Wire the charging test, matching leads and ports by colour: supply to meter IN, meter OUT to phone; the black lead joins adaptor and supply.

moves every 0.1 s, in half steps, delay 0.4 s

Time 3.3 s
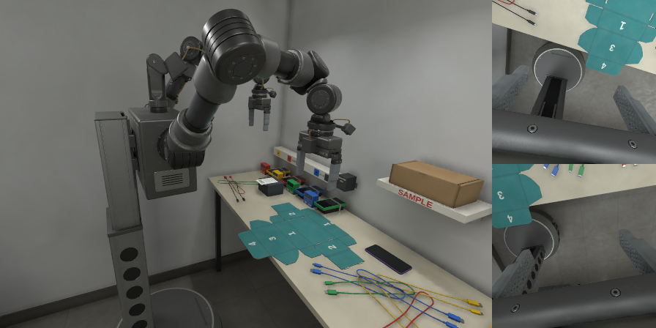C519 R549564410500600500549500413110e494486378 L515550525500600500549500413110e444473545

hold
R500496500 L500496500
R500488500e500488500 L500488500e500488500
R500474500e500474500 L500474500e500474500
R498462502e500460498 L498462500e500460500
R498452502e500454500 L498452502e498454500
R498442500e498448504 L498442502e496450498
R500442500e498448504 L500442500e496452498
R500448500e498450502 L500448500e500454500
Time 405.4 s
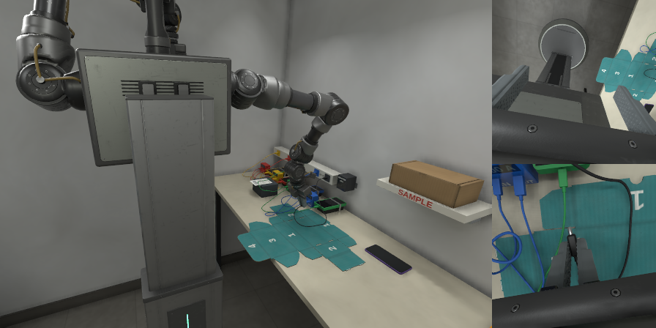C519 R575645528532593520554500416010e584524501 L433505488500600500591500541110e379418444

R527488511500500502500e501478508
R525490511500500502500e501480510
R519494514500500504500e507496491
R518490516498498504500e527526422
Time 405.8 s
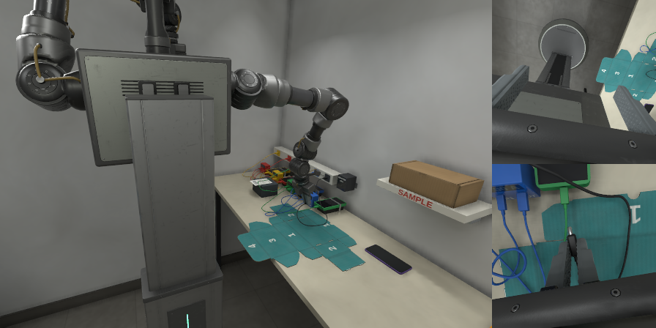C519 R581642530531593520555499416010e584520503 L433505488500600500591500541110e379418444

R529482509498500502500e537556363
R539474508e527544386
R533476512500500502500e511522439
R526480517500500502500e503510476
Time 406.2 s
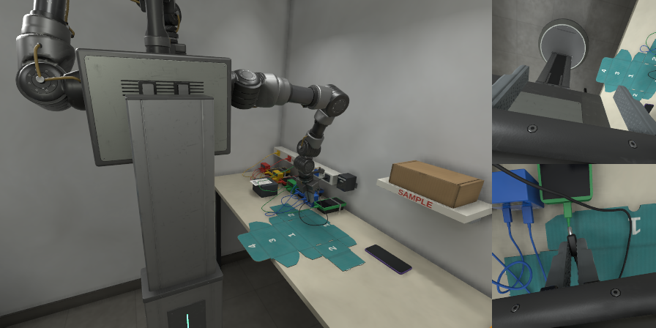C519 R584641532529594519555500417010e584516503 L433505488500600500591500541110e379418444

R524482519498500502500e502508482
R526482517498500502500e502504486
R534476518500502502500e502504486
R559456527500514502500e498522480
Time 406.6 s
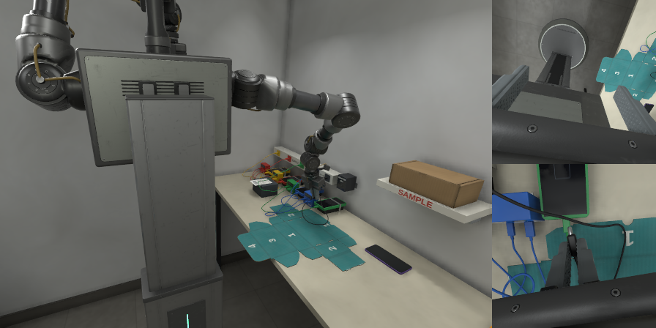C519 R591637534527595518555500417010e590524484 L433505487500600500591500541110e379418444

R581438535500524502500e496532483
R573440532500524502500e494528497
R550458522500516500500e495518508
R523480513498508498500e497508506
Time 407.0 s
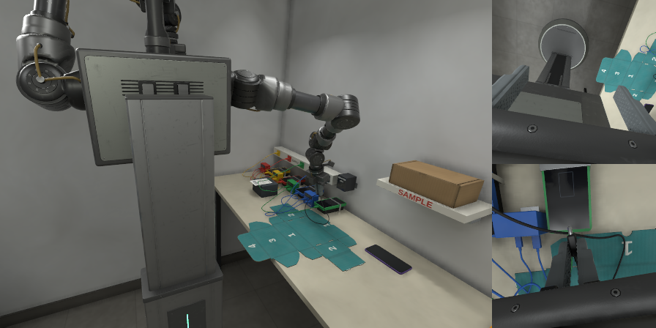C519 R597633538526595517554500416010e590525481 L432505488500600500591500541110e379418445

R508492505
hold
hold
hold
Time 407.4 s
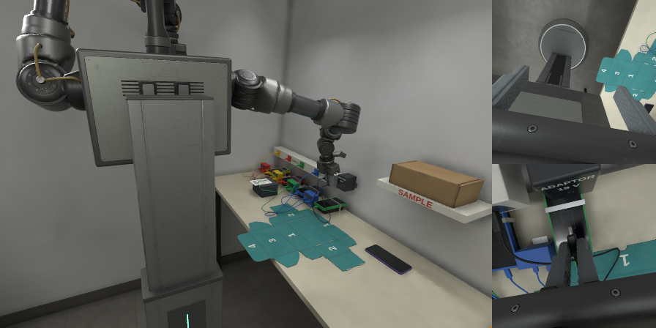C519 R610622544527595513543500409010e589530479 L433505488500600500591500541110e379418444

hold
R508504501
R518508502e496514498
R530510503e492526497
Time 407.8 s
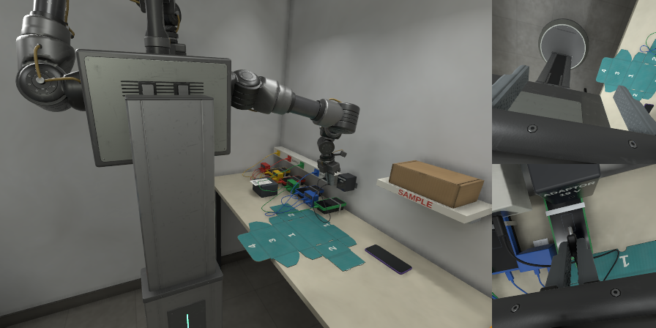C519 R611622544528595512542499409010e589530480 L433505487500600500591500541110e379418444

R538514502502500500500e492528499
R536510504e493520505
R529506507e493516507
R525502509500500498500
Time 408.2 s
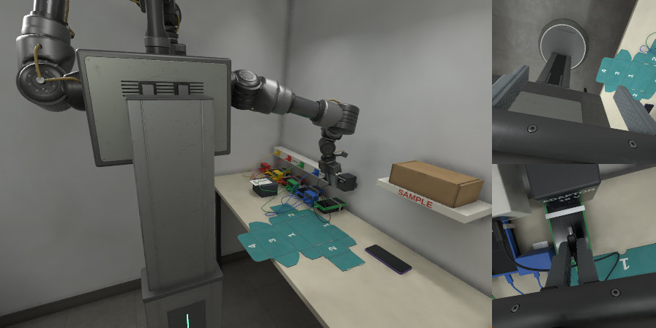C519 R613623544528595512542500409010e589531480 L432505488500600500591500541110e379418444

R523502511500500496500
R525500511
R528500515502500496500
R530502515505500494500
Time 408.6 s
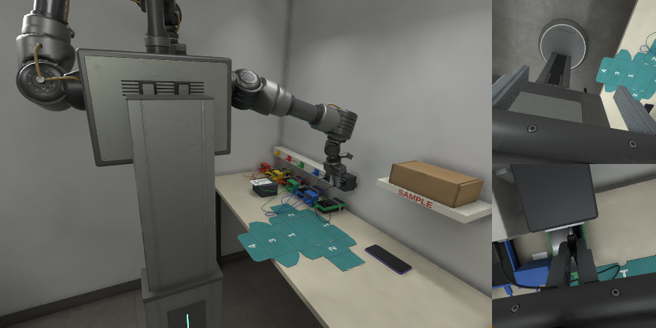C519 R619625545527595513542500409010e587536481 L433505488500600500591500541110e379418444

R528502515
hold
R525502515
hold
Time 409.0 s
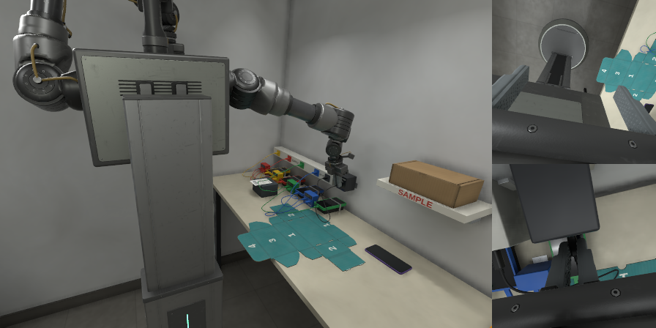C519 R622625546527595513543500410010e587536483 L431505487500600500591500541110e379418444

R527502513
R527502515
hold
hold
R523502513
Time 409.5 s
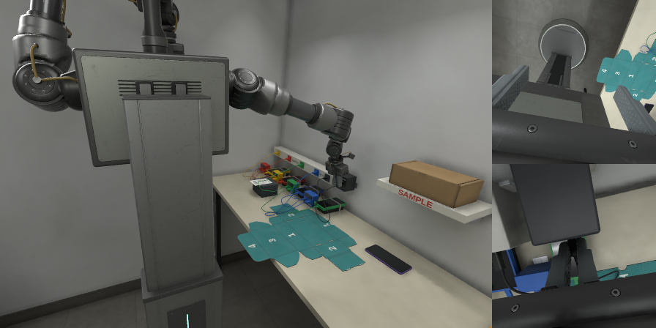C519 R622625546527595513543500410010e586536484 L431505487500600500591500541110e379418444

R519502510503502494500
R511502507502502496500
R506500503500500498500
R502500500
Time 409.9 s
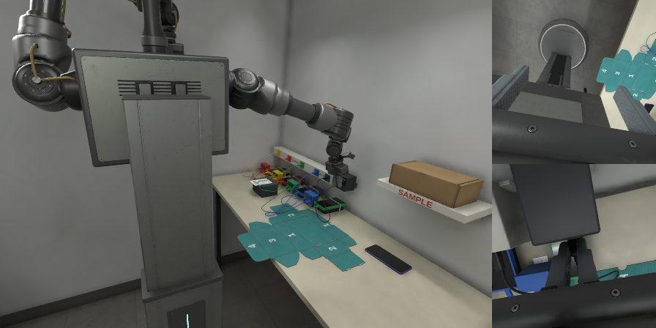C519 R622625546527595513543500410010e586536484 L431505487500600500591500541110e379418444

R498500500500500500500
hold
R498500498
hold
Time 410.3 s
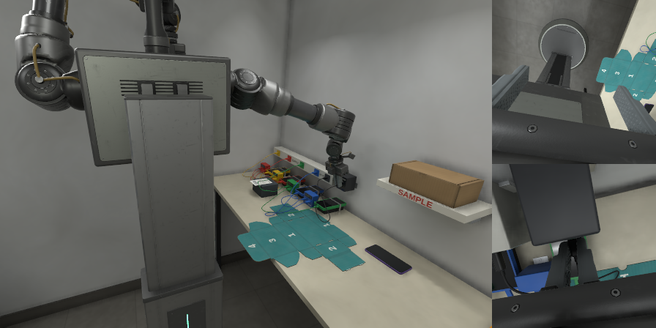C519 R622625546527595513542500409010e587536483 L432505488500600500591500541110e379418445

hold
R498500498500500500510
R498500498500500500509
hold
R498500500
R494492499
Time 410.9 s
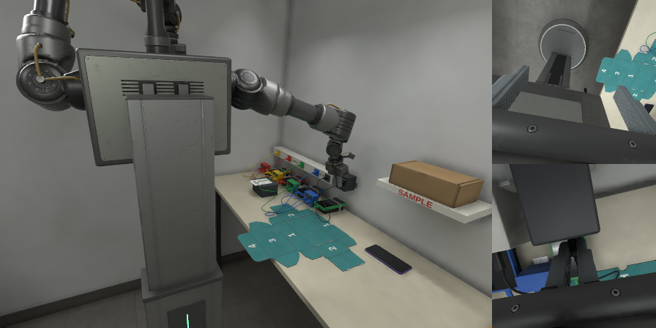C519 R622625546527595513542501409010e587536482 L433505488500600500591500541110e379418445

R488478497
R469468489
R442462479e502512460
R417470489500500500503e497524470
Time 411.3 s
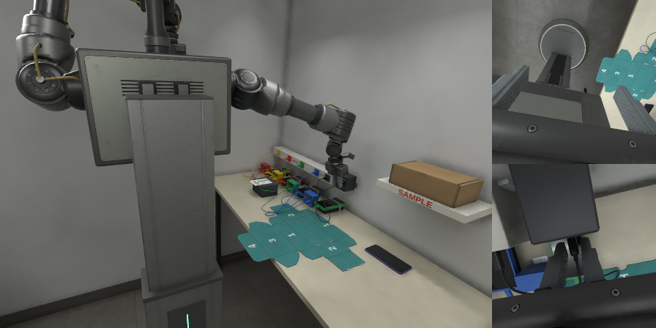C519 R621625546527595513542500409019e587536482 L433505488500600500591500541110e379418445

R406486516
R402506549
R403522576
R407528590
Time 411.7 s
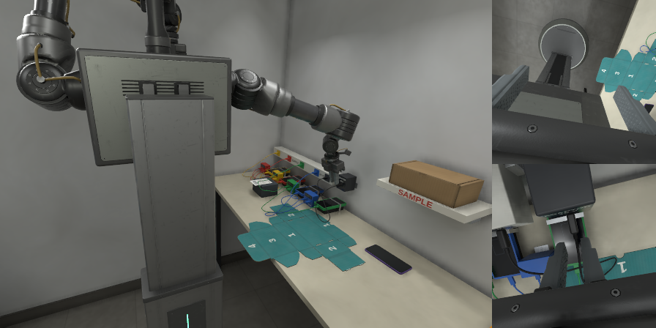C519 R613619544527595513542500409019e588536477 L433505488500600500591500541110e379418445

R413528591
R418528587500500500500
R420530582
R427542574
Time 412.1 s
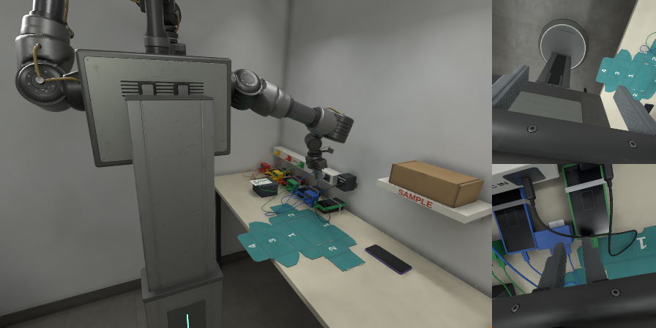C519 R595621553527595513542500409022e585540484 L433505487500600500591500541110e379418444

R443564560
R461580544
R479574526
R491554513502500498500
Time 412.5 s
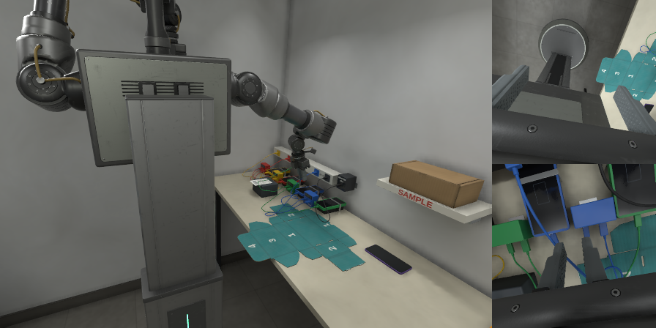C519 R579627570528595513542500409022e577545502 L433505488500600500591500541110e379418444

R498526504
hold
R500500498
hold
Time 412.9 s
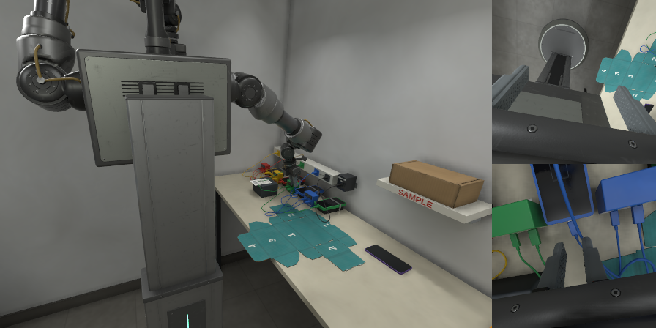C519 R572641578528595512542500409022e566556510 L433505488500600500591500541110e379418444

hold
hold
R508508503500500500504
R515518506
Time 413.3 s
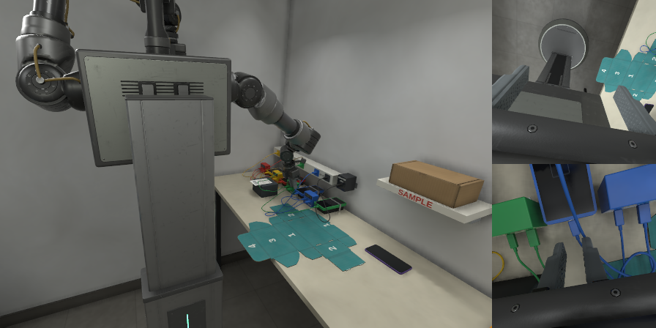C519 R572643578528595513542500409022e564558510 L433505487500600500591500541110e379418444

R523530509500500502500
R523536509
R517534508
R508528503
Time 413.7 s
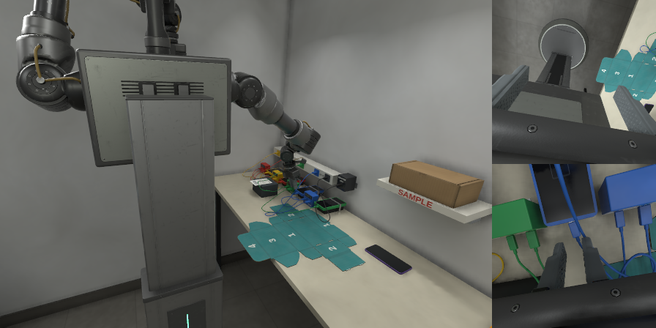C519 R573644578528595513542500409022e564558510 L433505488500600500591500541110e379418444

R500520500
R498512500
hold
R500504500
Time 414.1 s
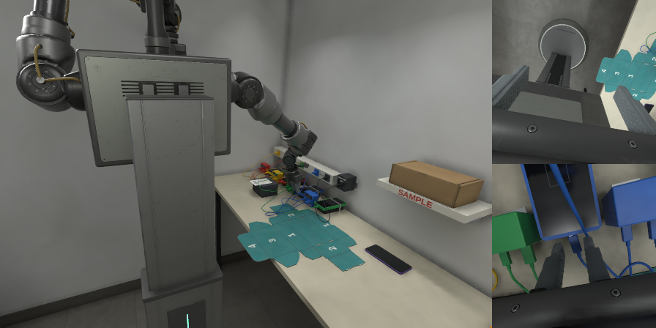C519 R576651580527595513542500409026e562560512 L433505488500600500591500541110e379418444

hold
R500502500500500500474
hold
hold
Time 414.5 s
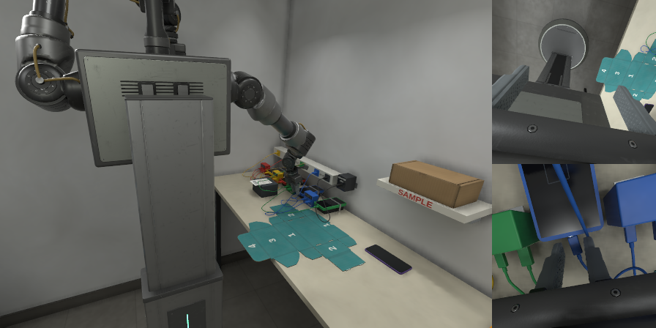C519 R576653580528595513542500409026e560561513 L432505487500600500591500541110e379418444

hold
hold
hold
hold
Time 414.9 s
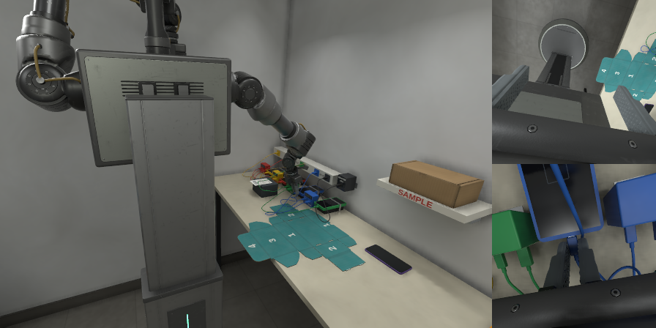C519 R576653580528595513542500409012e560561513 L433505488500600500591500541110e379418444

hold
R504500500
R506500503
R510500503500500498500
R513500506500500496500
R515500508
R517500508502502496500
R517500510
hold
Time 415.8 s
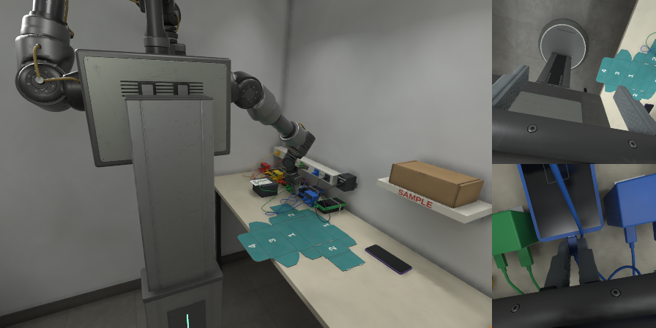C519 R576653580527595513542500409011e560561513 L432505487500600500591500541110e379418444

hold
hold
hold
R515500508502500496500
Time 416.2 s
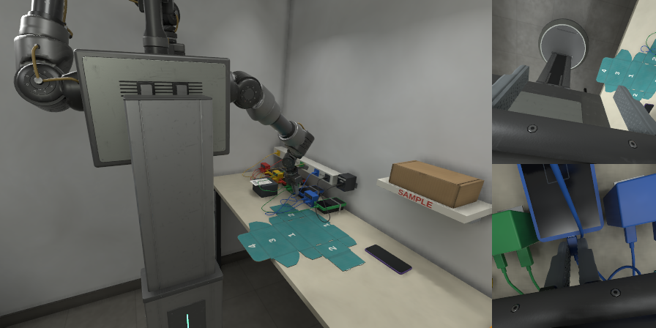C519 R576653580527595513542500409011e559561514 L432505487500600500591500541110e379418444

R511500505
R508500503502500498500
R502500500500500500500
R500498500
R498498498
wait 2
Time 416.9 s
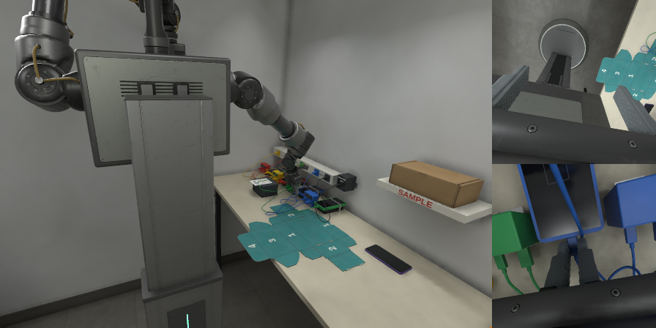C519 R576653580528595513542500409011e560561513 L432505487500600500591500541110e379418444

hold
R498498498500500500510
R498498498500500500509
hold
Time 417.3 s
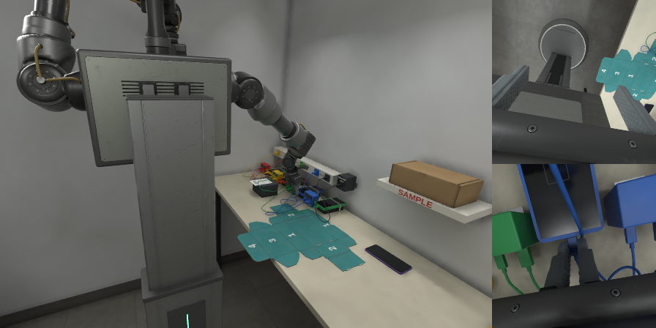C519 R576653580527595513542500409011e560561513 L433505488500600500591500541110e379418444

hold
R498494500
R494478499
R483456494
R467434486e528474487
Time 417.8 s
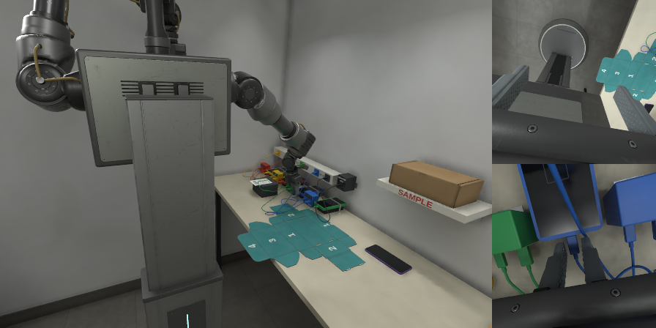C519 R576653580527595513542500409020e560561513 L433505487500600500591500541110e379418444

R462432482
R466446484
R475468489
hold
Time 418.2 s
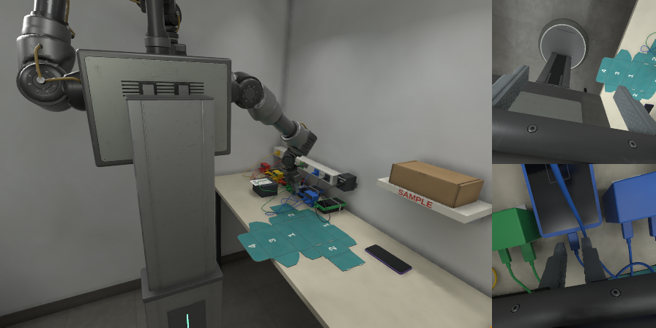C519 R575649580527595513542500409020e562560512 L433505488500600500591500541110e379418444

hold
hold
hold
hold
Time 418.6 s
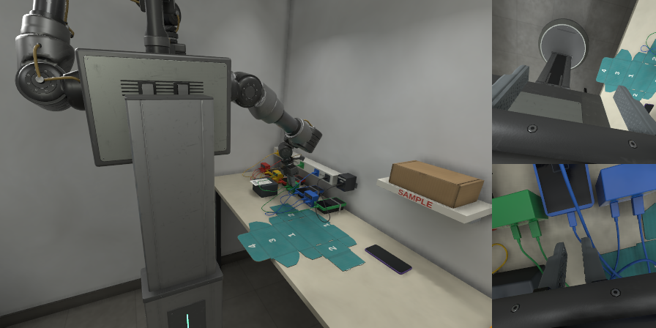C519 R568638576528595513542500409020e566556510 L432505487500600500591500541110e379418445

R513486506500500500504
R535472514
R566446525
R587430534
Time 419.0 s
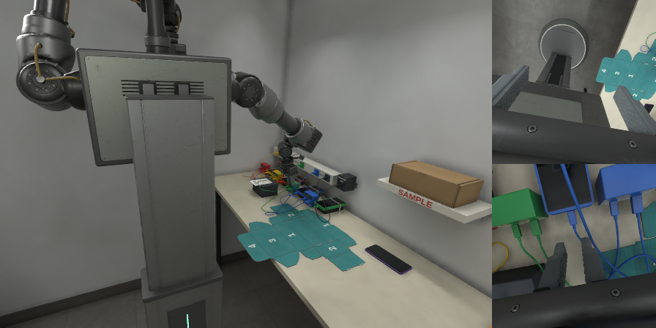C519 R568638576527595513542500409020e566556510 L433505488500600500591500541110e379418445

R602418538
R600420537
R581436529
R554456520
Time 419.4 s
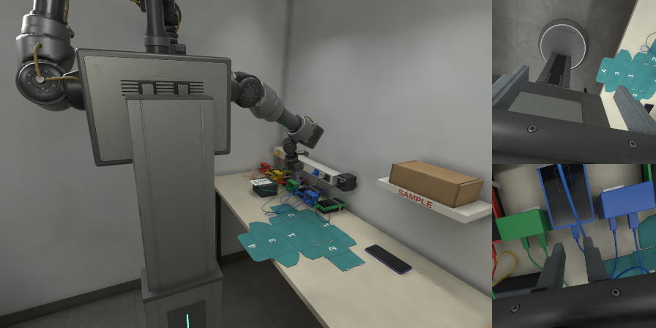C519 R574633579527595513542500409024e567552511 L432505488500600500591500541110e379418444

R527478509
hold
hold
hold
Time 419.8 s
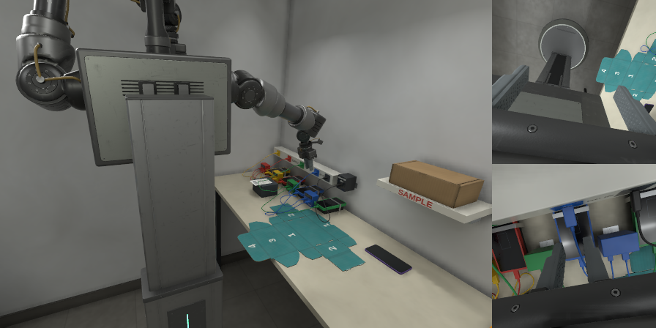C519 R594617587527595513542500409024e570541517 L433505488500600500591500541110e379418445

R508508503500500498500
R515518508
R521530510
R521536510500500498500
R513536506
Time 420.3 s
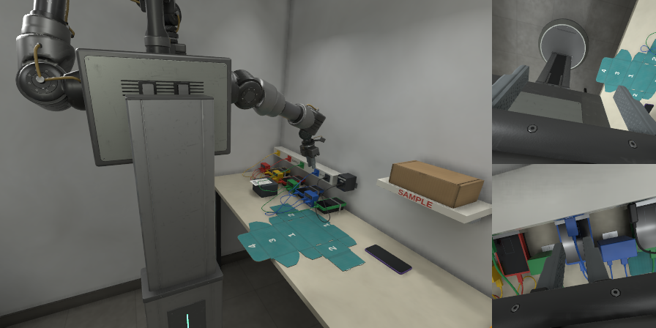C519 R597615587527595513542500409024e569539519 L433505488500600500591500541110e379418444

R506528503
R500518502
R500512500
hold
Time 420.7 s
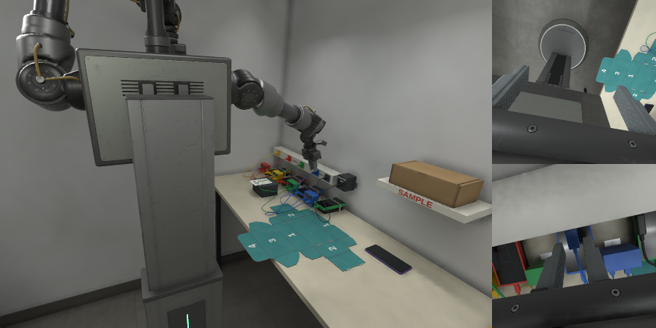C519 R601621589528595513542499409024e566541522 L433505488500600500591500541110e379418444

R500502500
hold
R500500500502500500476
hold
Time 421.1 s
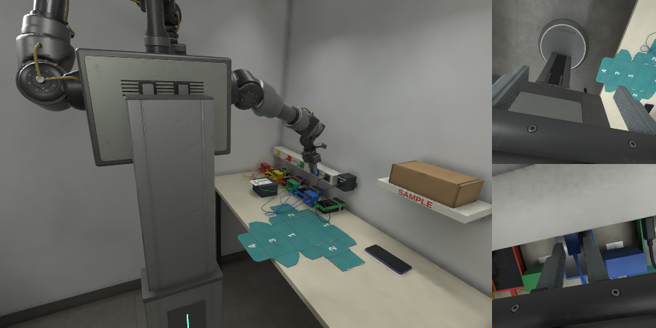C519 R601625590529595513542499409024e564543523 L433505488500600500591500541110e379418444

R500498500500500500500
hold
hold
hold
hold
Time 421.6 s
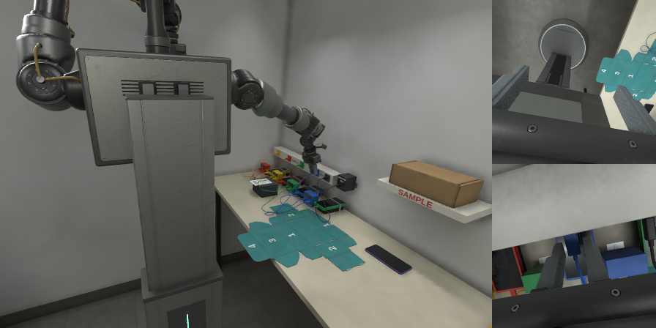C519 R601625590529595513542500409023e565543522 L433505488500600500591500541110e379418445

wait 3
R502496498
hold
hold
R504496500502500496500
R508498501503500492500
R514498504506500487500
R519498508508500483500
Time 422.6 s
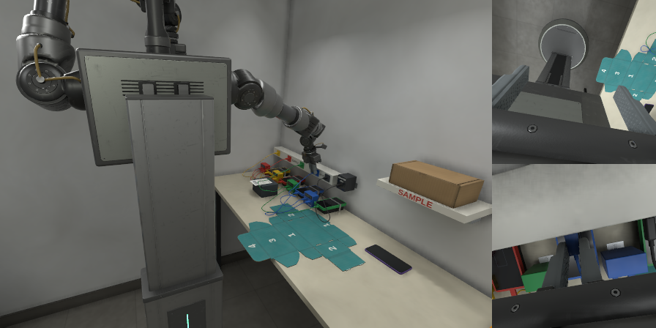C519 R601625590528595513542500409015e564543523 L433505488500600500591500541110e379418444

R523498509508500483500
R525498511508502485500
hold
hold
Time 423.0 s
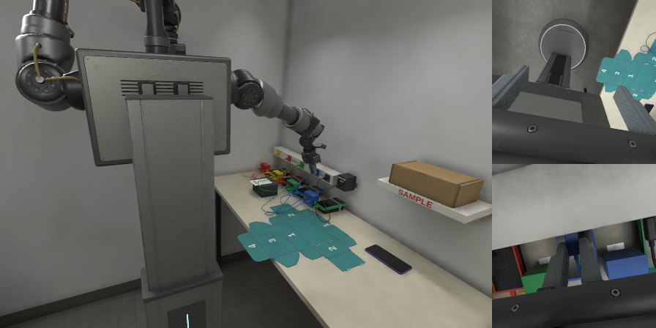C519 R601625590531594514543500410015e565544521 L432505487500600500591500541110e379418444

hold
R521498508
R517498506505500492500
R513498506
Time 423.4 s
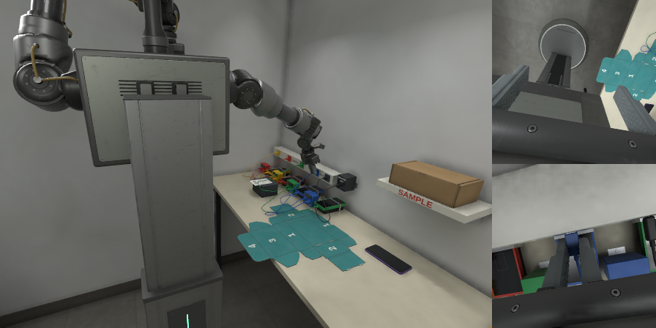C519 R601625590536592516543499410015e566545520 L431505487500600500591500541110e379418444

R512498503
R517498506
R525498509505502492500
R531498511505502491500
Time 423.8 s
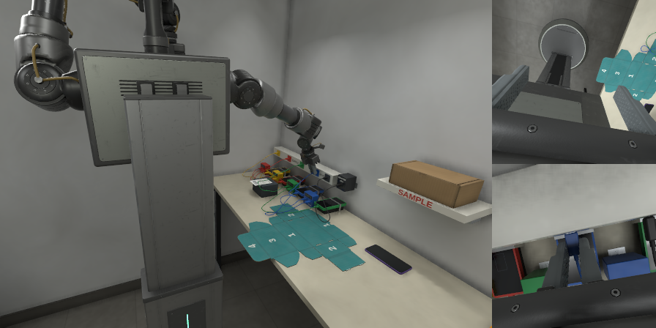C519 R601625590536592517543500410015e567545519 L432505487500600500591500541110e379418444

R533498512
R533498514
hold
R533498514
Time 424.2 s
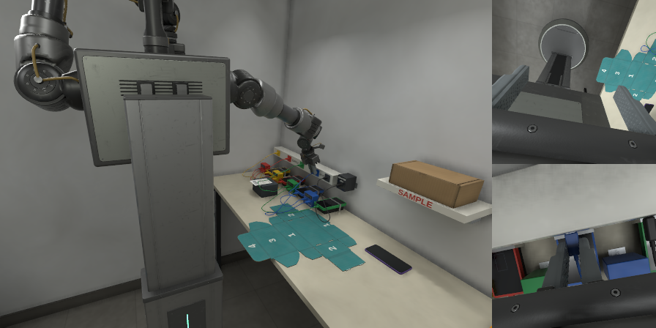C519 R601625590536592517543500410015e567545519 L432505487500600500591500541110e379418445

hold
hold
R529498511
R525498509505500492500
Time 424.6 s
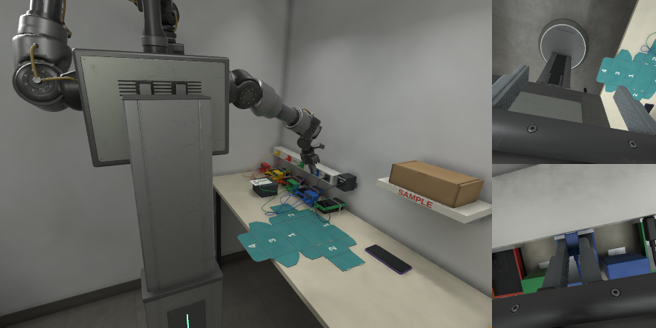C519 R601625590536592517543500410015e566545519 L431505487500600500591500541110e379418444

R517498506
R510498503503502494500
R506498501502502496500
R504498498502500496510
R502498498502500496506
hold
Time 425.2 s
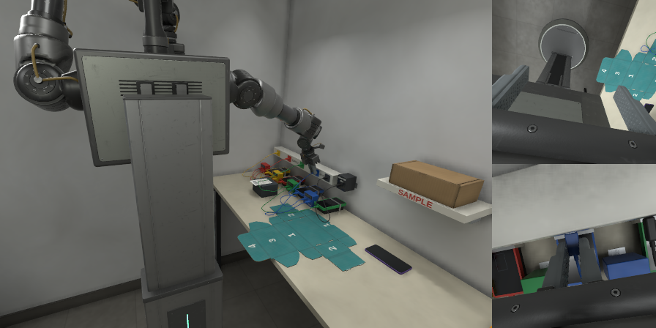C519 R601625590536592517543500410015e567545519 L432505487500600500591500541110e379418445

hold
R498500500
hold
hold
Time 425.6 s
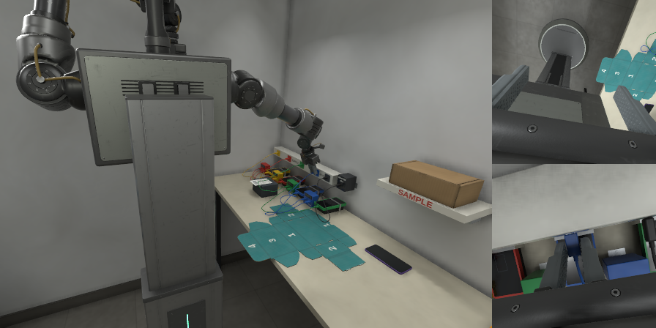C519 R601625590537591517543500410025e568544517 L433505488500600500591500541110e379418445

hold
R500500498
R500498498
R498496498
